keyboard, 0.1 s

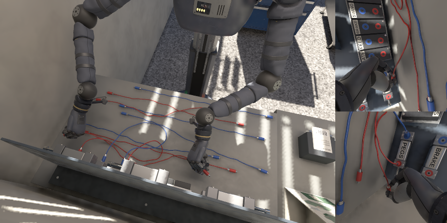R -441 759 308, -80 58 -18, 34 17 -93, 3, tips 15 33 124, 16 57 126, 7 45 62, -10 43 56, -22 42 51. L 137 787 159, 47 63 -61, 81 -5 58, 2, tips 15 -35 124, 16 -60 125, 7 -44 63, -10 -42 57, -22 -42 51. Base. Camera 848, -1 88 48, 100 1 0

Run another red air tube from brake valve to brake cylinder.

R> d5 r8 s1 i1 q4 j1 x3 L> a11 r2 w3 e3 x2
